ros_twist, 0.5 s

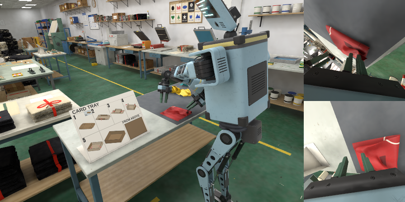R 444 139 900, -12 30 -94, -5 -95 -30, 40. L 294 16 852, 45 64 -62, -88 18 -45, 12. Base. Camera -513 1046 1474, 71 -58 -40, -65 -76 -5

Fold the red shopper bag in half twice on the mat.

right_twist: {linear: {x: 0.000, y: 0.000, z: 0.000}, angular: {x: 0.00, y: 0.00, z: 0.00}}
right_gripper: {position: 0.040}
left_twist: {linear: {x: -0.036, y: 0.014, z: 0.024}, angular: {x: -0.49, y: -0.28, z: 0.06}}
left_gripper: {position: 0.012}
cmd_vel: {linear: {x: 0.000, y: 0.000}, angular: {z: 0.000}}
